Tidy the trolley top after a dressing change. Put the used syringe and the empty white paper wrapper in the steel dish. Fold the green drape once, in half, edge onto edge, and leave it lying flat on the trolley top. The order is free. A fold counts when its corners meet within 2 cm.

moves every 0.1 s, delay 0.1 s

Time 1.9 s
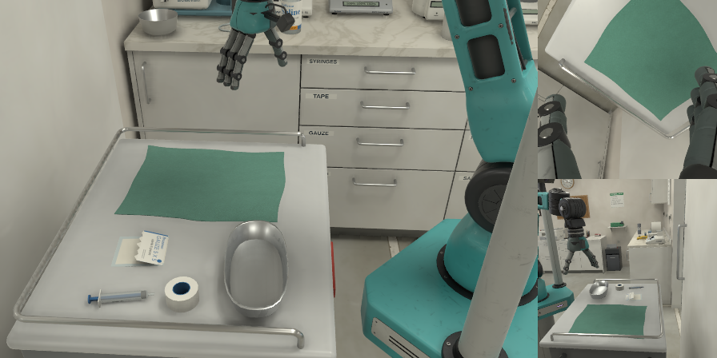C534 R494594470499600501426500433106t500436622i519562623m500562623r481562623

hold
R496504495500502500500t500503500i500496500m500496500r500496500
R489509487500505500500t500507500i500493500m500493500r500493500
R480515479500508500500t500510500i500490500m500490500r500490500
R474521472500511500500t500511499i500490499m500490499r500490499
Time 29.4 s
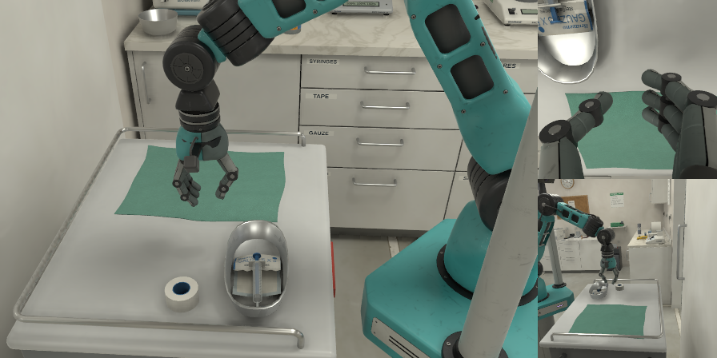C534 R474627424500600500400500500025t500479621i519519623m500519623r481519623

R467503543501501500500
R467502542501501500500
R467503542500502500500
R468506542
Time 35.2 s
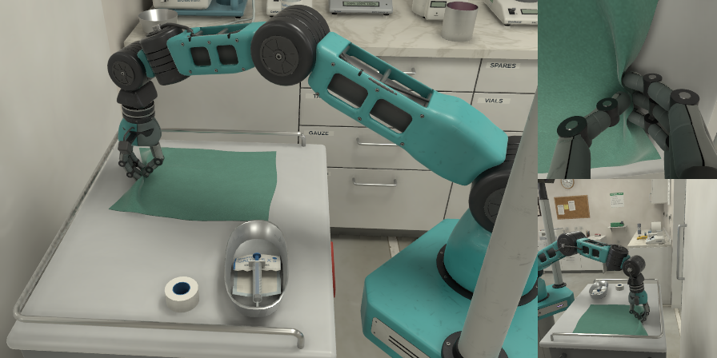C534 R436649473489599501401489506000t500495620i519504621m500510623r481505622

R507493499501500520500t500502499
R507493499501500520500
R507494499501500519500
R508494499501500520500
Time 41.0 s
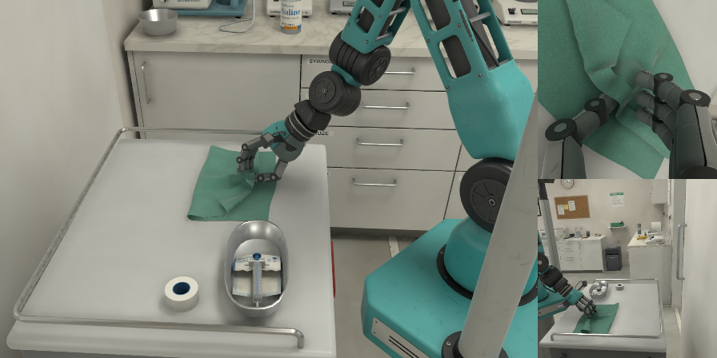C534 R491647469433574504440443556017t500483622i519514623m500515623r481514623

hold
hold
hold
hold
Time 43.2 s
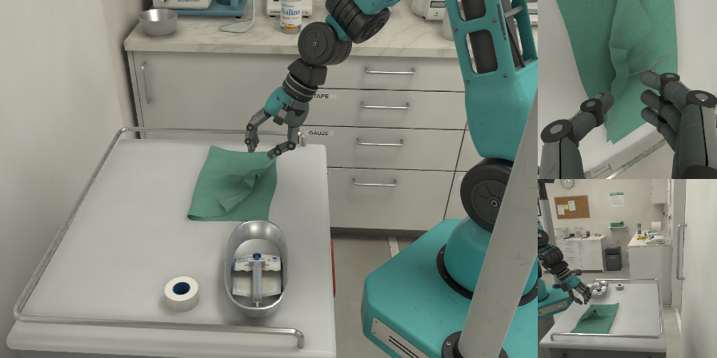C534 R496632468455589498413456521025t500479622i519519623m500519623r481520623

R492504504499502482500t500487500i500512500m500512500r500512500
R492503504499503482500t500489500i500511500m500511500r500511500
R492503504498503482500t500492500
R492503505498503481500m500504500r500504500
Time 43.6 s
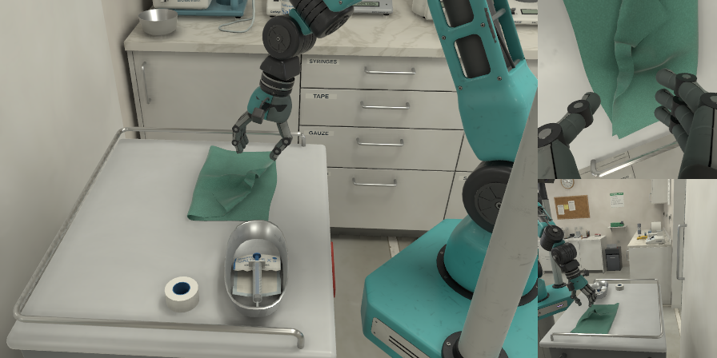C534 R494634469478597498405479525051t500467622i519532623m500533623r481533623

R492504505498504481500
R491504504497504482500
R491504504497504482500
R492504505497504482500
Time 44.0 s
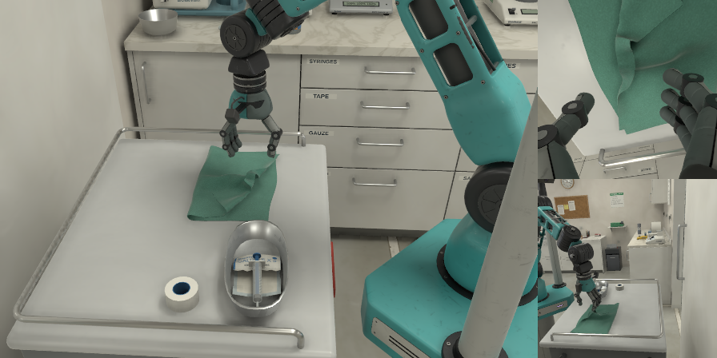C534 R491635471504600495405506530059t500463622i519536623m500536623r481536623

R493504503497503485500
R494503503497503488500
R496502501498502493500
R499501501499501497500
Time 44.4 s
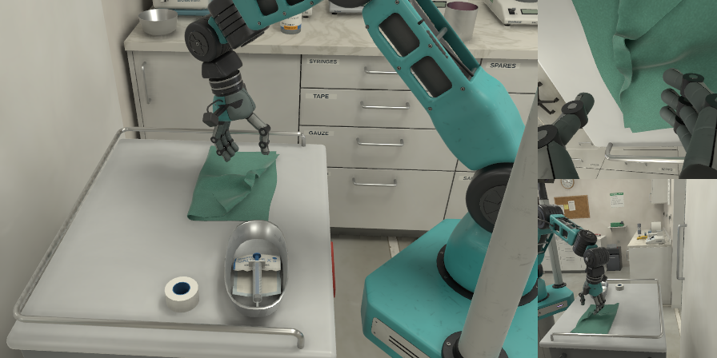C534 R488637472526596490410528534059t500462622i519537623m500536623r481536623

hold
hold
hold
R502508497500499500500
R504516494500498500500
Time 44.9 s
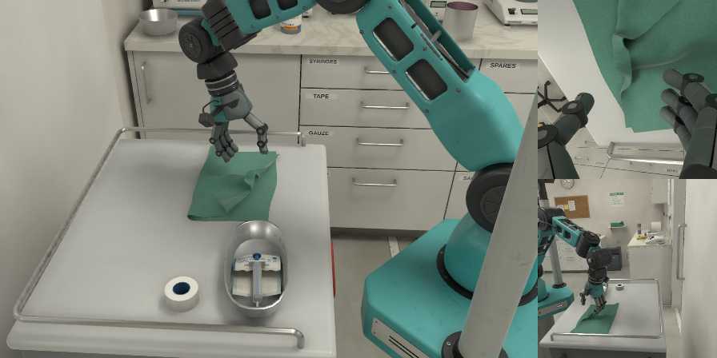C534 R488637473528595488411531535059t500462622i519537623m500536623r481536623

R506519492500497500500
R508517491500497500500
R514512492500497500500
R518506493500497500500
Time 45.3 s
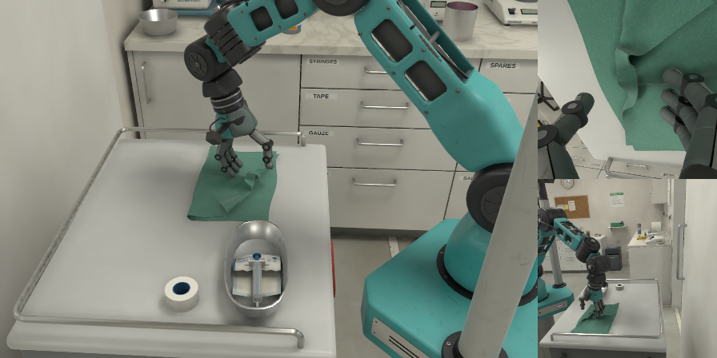C534 R491645469529595490410531531059t500462622i519537623m500536623r481536623

R517502492500497500500
R512501490500497500500
R506500492500498500500
hold
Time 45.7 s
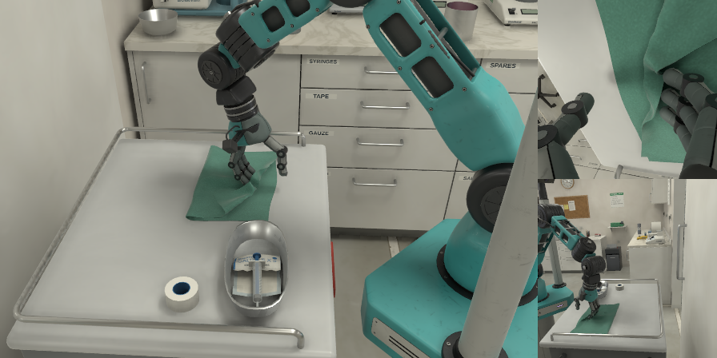C534 R497646466529595491409531527059t500462622i519537623m500536623r481536623

hold
hold
R503500494500498500500
R504500487500496500500
R500500483500495500500
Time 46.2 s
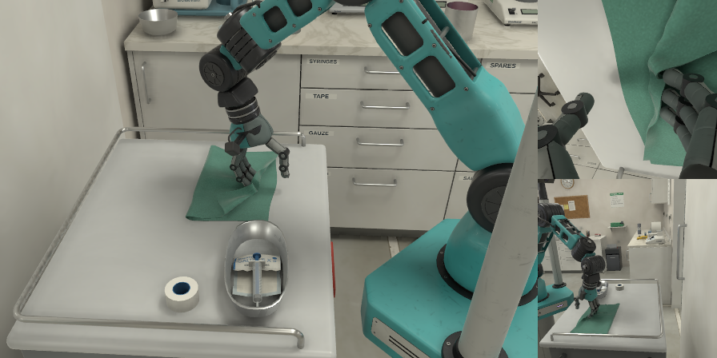C534 R498646464530595492408531525059t500462622i519537623m500536623r481536623

R494500482500495500500
R491500483500496500500
R492500485
R495500492500499500500
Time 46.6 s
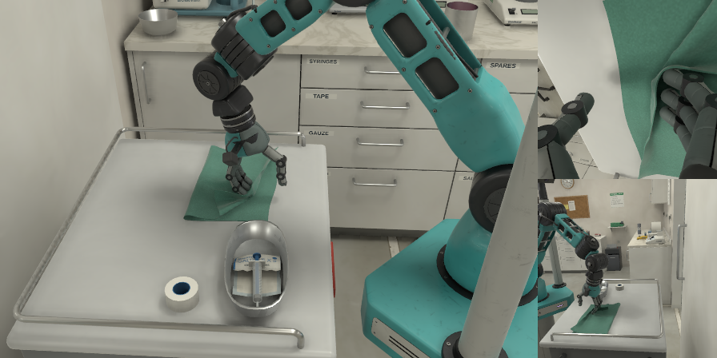C534 R496646457530595494407531520059t500462622i519537623m500536623r481536623

hold
hold
hold
hold
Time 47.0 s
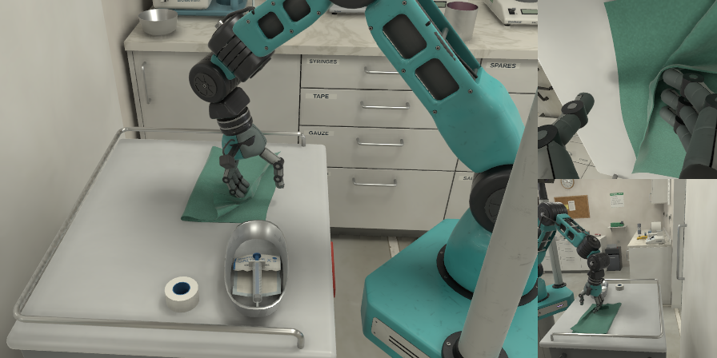C534 R495646455530595494407531519059t500462622i519537623m500536623r481536623

hold
R499500500500501500500t500501500i500499500
R497501499500507501500t500504500i500496500m500496500r500496500
R494502498501513502500t500507500i500492500m500493500r500493500
R494502498501517502500t500510500i500490500m500490500r500490500
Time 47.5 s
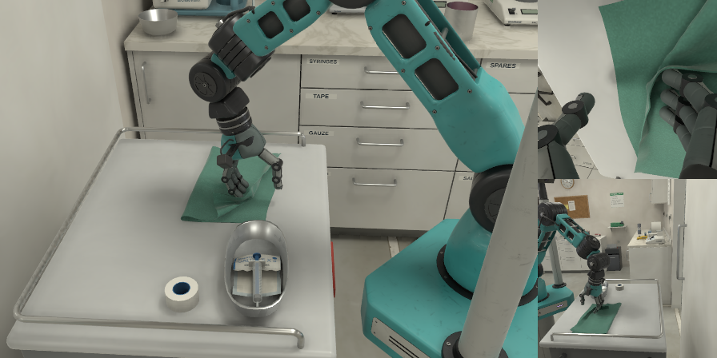C534 R494646455529595492408530525056t500464622i519535623m500535623r481535623

R494502498501517502500t500512500i500488500m500488500r500488500
R494501499501517502500t500512500i500488500m500488500r500488500
R494501499501517502500t500502500i500499500m500499500r500499500
R494501499501517501500t500511497i500495499m500494499r500494499
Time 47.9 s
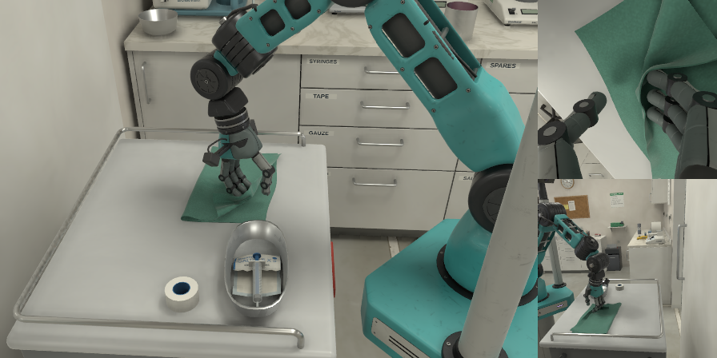C534 R491647454523596487416527548032t500475622i519522623m500523623r481523623

R493501499500517501500t500502500i500498500m500498500r500498500
R493501499500517501500t500505500i500496500m500495500r500495500
R493501499501517501500t500501500i500499500m500499500r500499500
R492501498501516501500t500511497i500495499m500494499r500494499
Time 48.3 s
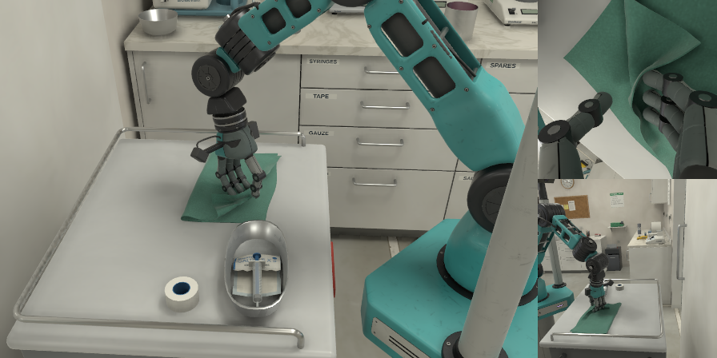C534 R488647453518597482430525567026t500479621i519520623m500520623r481520623

R492501497501517500500t500501500i500499500m500499500r500499500
R493500496500517500500t500502500i500499500m500498500r500498500
R493500495500515500500t500497502i500500501r500500501
R496500497500510500500t500498501
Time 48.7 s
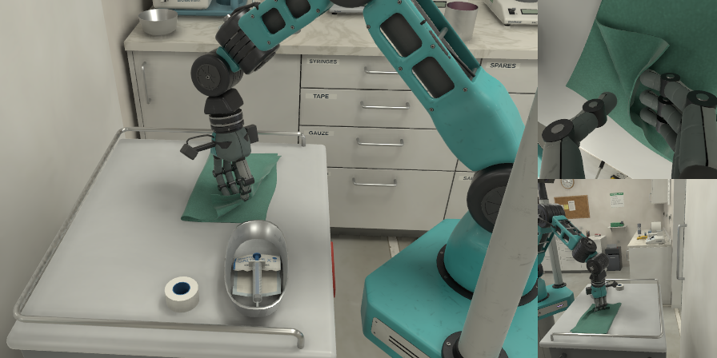C534 R485647452513597479449525582020t500483621i519518623m500517623r481517623

hold
Rm500501500
hold
R499500500501500501500t500501500i500498500m500499500r500497499
R496501501502505501500t500504500i500495500m500495500r500495499
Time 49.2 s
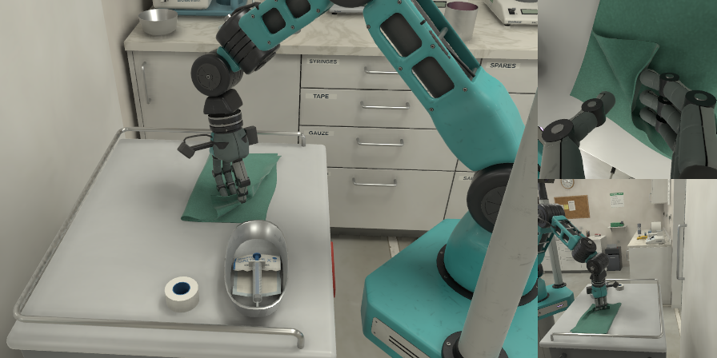C534 R484647451512597479454525585021t500481622i519518623m500518623r481517624

R493501502503510501500i500495500
R493501502504511502500t500502500i500499500m500499500r500499500
R495501499504509502500t500505498i500497499m500498499r500497499
R497501498504507501500t500499500i500499500m500501500r500501500
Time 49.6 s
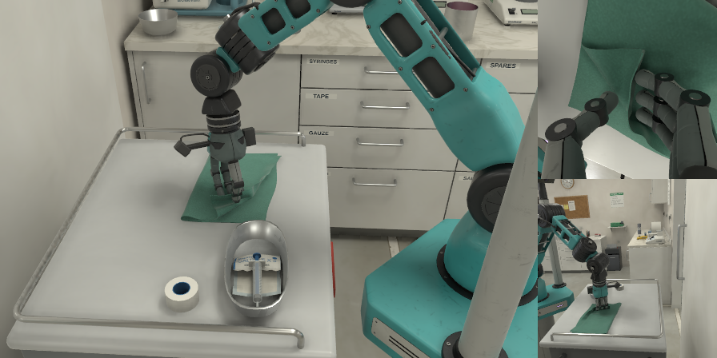C534 R482648452508598481463520591014t500484622i519514623m500514623r481513623

R499501497503505501500t500503499i500498499m500498500r500499500
Rt500505498i500497499m500497499r500498499
Rt500508498i500496499m500495499r500496499
hold
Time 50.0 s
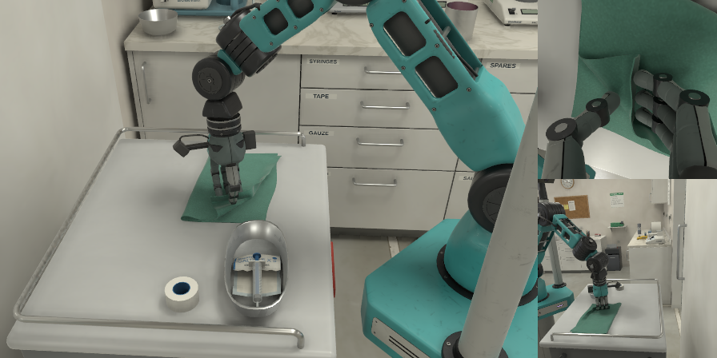C534 R481648451505599485470516594011t500487621i519512623m500513623r481513623

Rt500497502i500501501m500501501r500501501
Ri500503501
Rt500505499i500498500m500495498r500498500
Rt500506499i500498500m500494498r500498500
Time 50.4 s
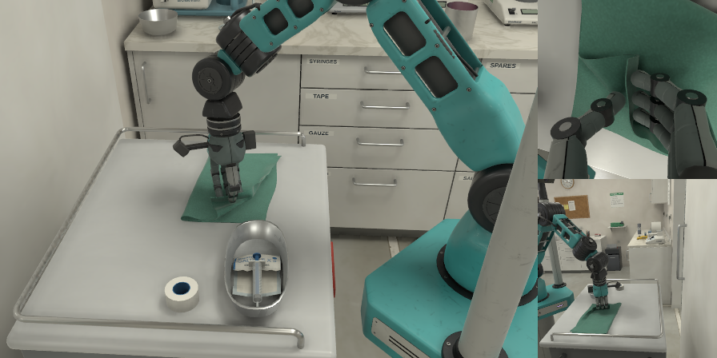C534 R481648451505599485470516594007t500489621i519511623m500511623r481511623

hold
Rt500506498i500498500m500495498r500498500
Rt500505499
Rr500499501
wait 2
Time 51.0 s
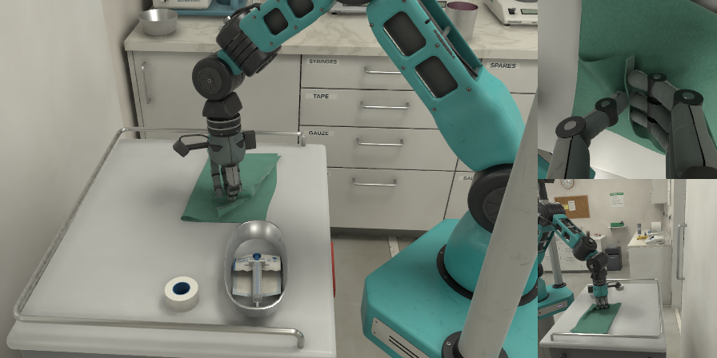C534 R481648451505599485470516594000t500494620i519508623m500508621r481509623

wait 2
R501499499504495501500
R503498498507490502500
R505497497508487503500
R506497498508486504500
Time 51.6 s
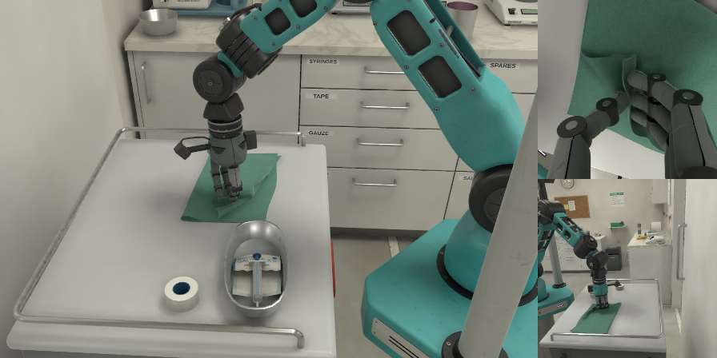C534 R482647451504600492461509592000t500495620i519508623m500508622r481508623

R506497498509485505500
R506497498509485505500
R505497497508485506500
R505498497508485506500
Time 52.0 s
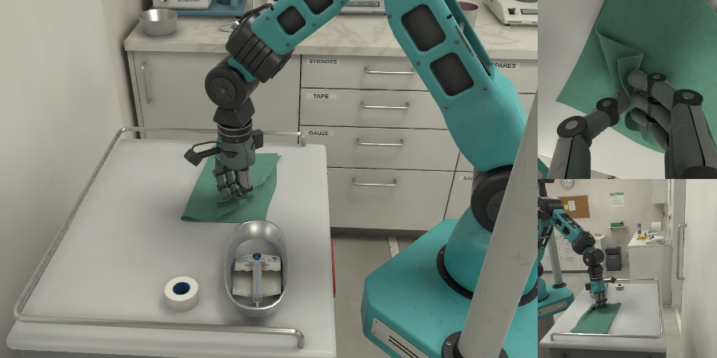C534 R484646450497600504442495581000t500495620i519508623m500508622r481508623

R505498498507486506500
R505498499505489505500
R503498499503494503500
hold
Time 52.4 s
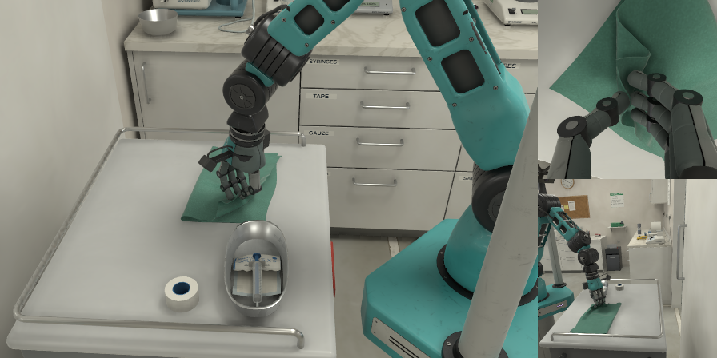C534 R486645450487599512429483569000t500495620i519508623m500508622r481508623

hold
hold
R503500499502494502500
R506500498504488505500
R508500498505485507500
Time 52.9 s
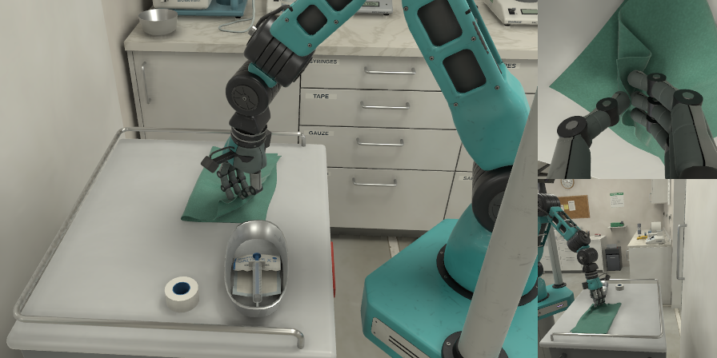C534 R487645449486598513427481565000t500495620i519508623m500508622r481508623

R509501498505484508500
R509501498505484508500
R509501498505484509500
R510501498505483510500
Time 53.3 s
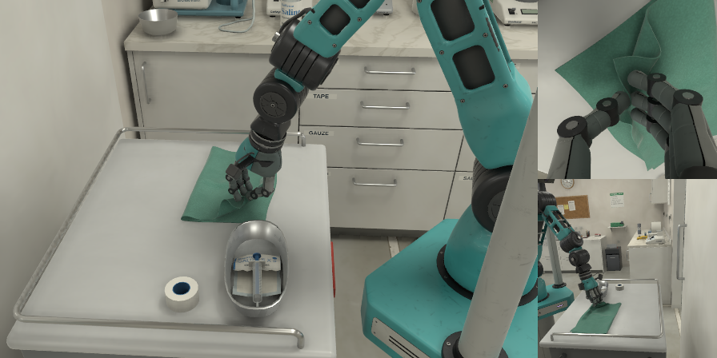C534 R490645448472595515417468546000t500495620i519508623m500508622r481508623

R510501497504484510500
R511502497503484510500
R512503497502484511500
R511503498502486510500
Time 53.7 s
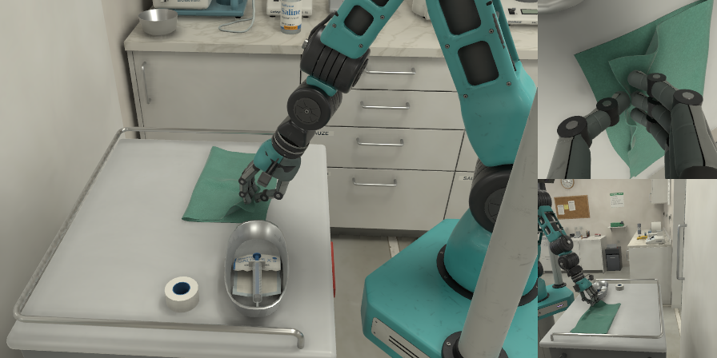C534 R494646447455588512414453523000t500495620i519508623m500508622r481508623

R508503499501489508500
R504502500500493505500
hold
hold
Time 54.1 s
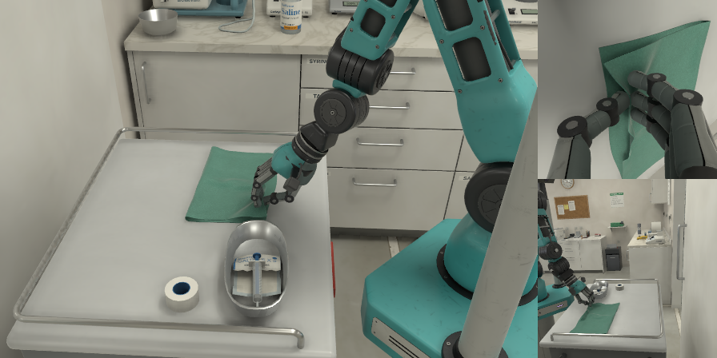C534 R497647447443582505418443508000t500495620i519508623m500508622r481508623

hold
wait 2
R501500499t500491502i500504501m500504502r500503500
R502500499501501498500t500485502i500507501m500509503r500507500
R501499499501501497500t500480501i500510501m500514502r500510500
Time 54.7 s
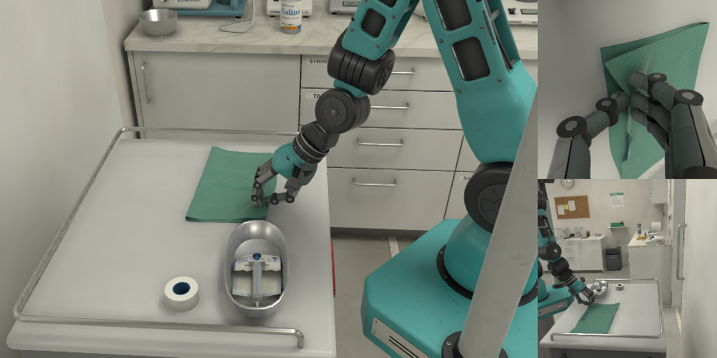C534 R498647447443582505418443508002t500492621i519509623m500509622r481509623

R501498500500500497500i500512500m500513501r500512500
R502498500499500496500t500488500i500512500m500511500r500512500
R503497500499500494500t500490500i500512500m500510500r500512500
R504495499499500493500m500507499
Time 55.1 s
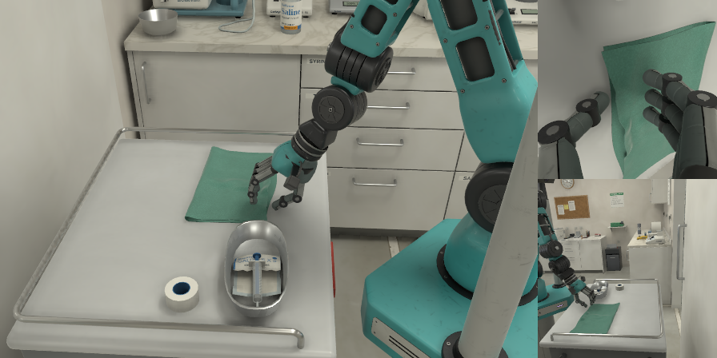C534 R498646446448585505415448508033t500475622i519522623m500523624r481522623

R505492500499500492500t500496500
R507482498499500488500
R507469497499500485500
R503458495499499484500
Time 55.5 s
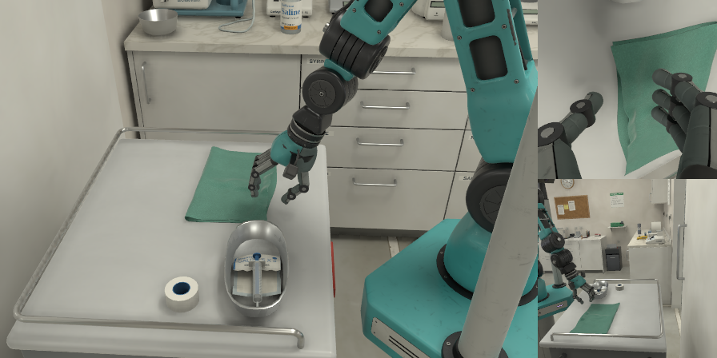C534 R501641446461592504408461509043t500471622i519528623m500529623r481528623

R499451493498499484500
R496449491498499485500
R495451491499498487500
R495460492499498490500
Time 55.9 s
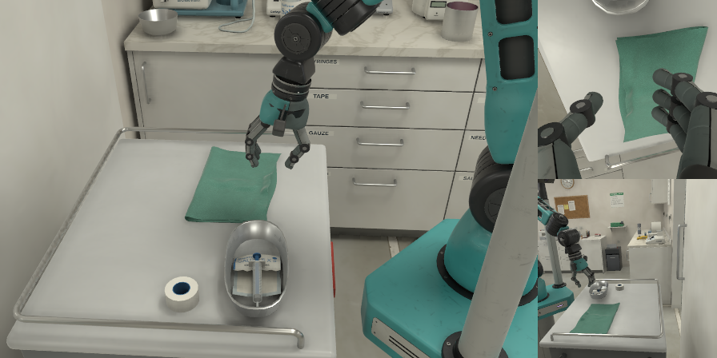C534 R501620443482598502402482508043t500470622i519528623m500529623r481529623

R496471495499498492500
R498485497
R499495499
hold
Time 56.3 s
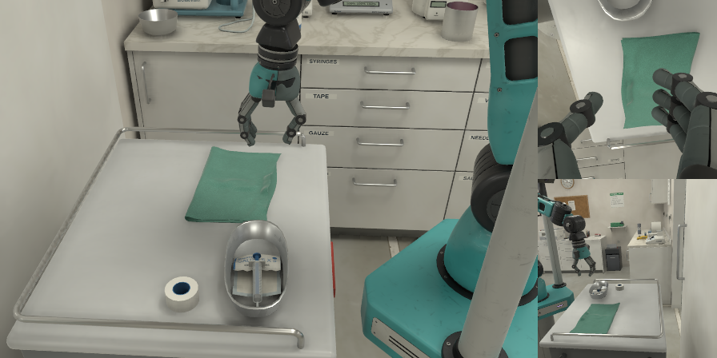C534 R500610441491600501401491506043t500470622i519528623m500529623r481529623

hold
hold
hold
hold
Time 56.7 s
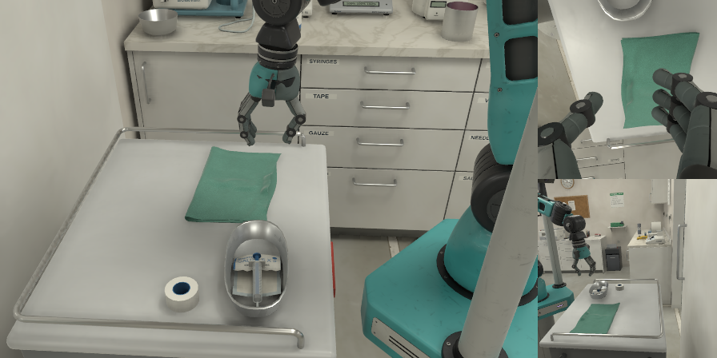C534 R500610441491600501401491506043t500470622i519528623m500529623r481529623

hold
hold
hold
hold
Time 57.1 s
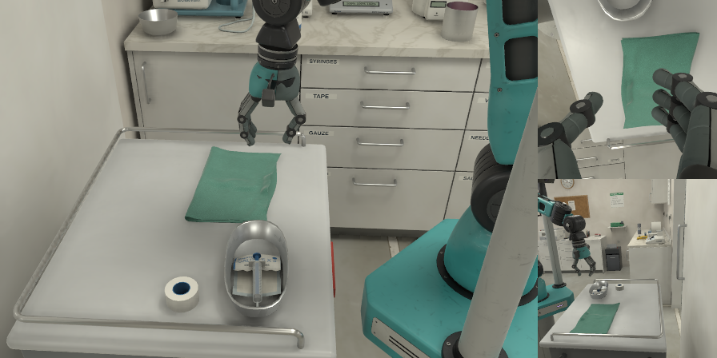C534 R500610441491600501401491506043t500470622i519528623m500529623r481529623

done
